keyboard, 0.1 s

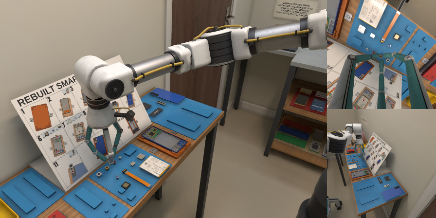R -164 557 577, 2 100 2, -58 3 -81, 12, tips 0 -13 199, 11 6 198, -10 6 198. Base. Camera 612, 1 54 84, 100 -1 0

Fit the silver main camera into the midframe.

> a3 s5 z7
